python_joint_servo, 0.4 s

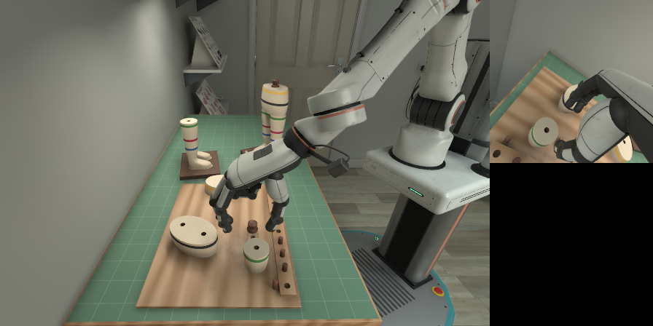R joints -15 26 98 -59 38 67, 740 98 109, 5 -2 -100, 90 -43 5, 71, tips 22 21 176, 34 113 178, 9 113 178, -14 57 94, -30 56 84. Torso joints 531. Base. Camera 910 464 492, -34 -80 -50, -92 39 1
arm.servo_j([-0.253, 0.459, 1.705, -1.024, 0.663, 1.169])
arm.gripper.move(0.071)
arm.move_thumb(0.022, 0.021, 0.176)
arm.move_index(0.034, 0.113, 0.178)
arm.move_middle(0.009, 0.113, 0.178)
arm.move_ring(-0.014, 0.057, 0.094)
arm.move_little(-0.030, 0.056, 0.084)
torso.move(0.531)
base.move(0.000, 0.000, 0.000)

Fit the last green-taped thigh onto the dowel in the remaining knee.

arm.servo_j([-0.313, 0.489, 1.682, -1.048, 0.698, 1.221])
arm.move_index(0.033, 0.113, 0.178)
